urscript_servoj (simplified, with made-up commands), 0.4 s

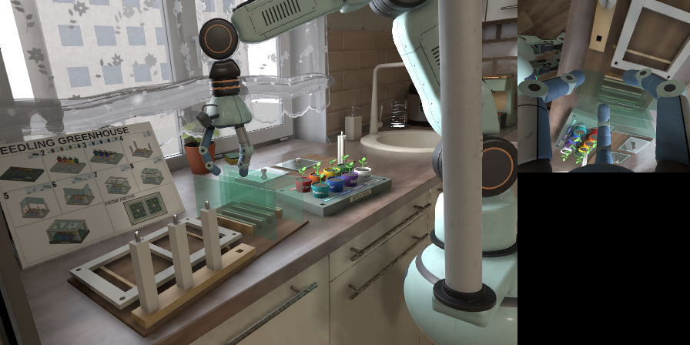R joints -47 14 91 -5 72 55, 333 342 203, -1 -1 -100, 99 -11 0, 55, tips 0 -35 147, 31 18 147, -31 18 147. Torso joints 304. Base. Camera -236 773 397, 72 -63 -28, -67 -74 -7
servoj([-0.8225, 0.2464, 1.5823, -0.0825, 1.2598, 0.9581])
rq_move(157)
set_thumb([0.000, -0.035, 0.147])
set_index([0.031, 0.018, 0.147])
set_middle([-0.031, 0.018, 0.147])
set_torso([0.304])
set_base([0.000, 0.000, 0.0000])

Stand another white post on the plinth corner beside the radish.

servoj([-0.9578, 0.3968, 1.4061, -0.0858, 1.2831, 0.8635])
rq_move(156)
